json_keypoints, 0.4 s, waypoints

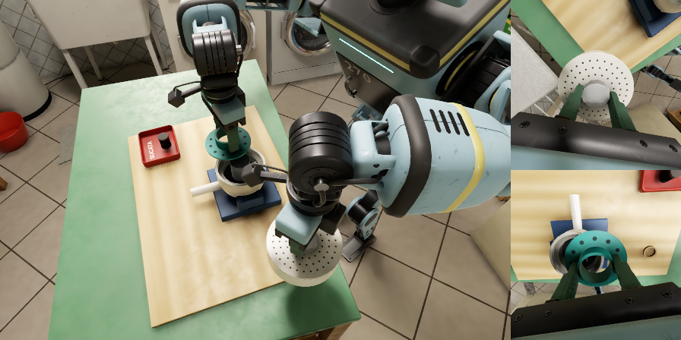R 540 -32 1008, 0 -1 -100, -9 -100 0, 54. L 569 265 1046, 0 0 -100, -93 -36 0, 42. Base. Camera 752 424 1536, -32 -52 -80, -83 56 -4
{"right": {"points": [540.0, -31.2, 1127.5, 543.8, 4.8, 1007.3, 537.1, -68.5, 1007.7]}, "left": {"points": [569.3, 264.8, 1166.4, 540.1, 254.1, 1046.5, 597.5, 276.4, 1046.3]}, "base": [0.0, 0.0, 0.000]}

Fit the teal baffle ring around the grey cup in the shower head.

{"right": {"points": [536.0, 11.8, 1114.0, 540.2, 46.7, 994.0, 533.7, -23.9, 994.1]}, "left": {"points": [569.1, 264.7, 1167.1, 544.6, 255.7, 1047.2, 592.8, 274.4, 1047.1]}, "base": [-0.1, 0.0, 0.000]}
